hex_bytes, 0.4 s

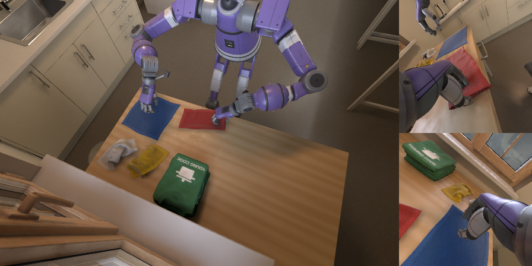R -306 872 583, 0 100 0, -37 0 -93, 31, tips 15 24 125, 21 70 126, 4 70 126, -13 69 122. L 45 978 554, -1 100 0, 99 1 -13, 31, tips 15 -24 125, 21 -69 125, 4 -69 124, -13 -71 121. Base. Camera 1816, -7 90 44, 100 8 0

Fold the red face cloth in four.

800800800800800800AE78008008008008008008008008008008008007FF7E980C800800800C6D7FB7BB8098008418018008348038008367FF800800800
